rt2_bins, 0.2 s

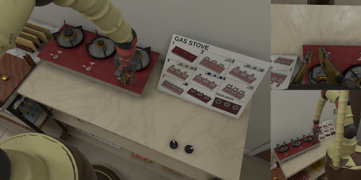R 569 -94 995, 1 0 -100, -5 100 0, 24. Base. Camera 111 -328 1790, 46 20 -87, 38 -92 -1

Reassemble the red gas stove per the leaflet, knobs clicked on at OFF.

0 109 95 122 129 128 143 203 128 128 128
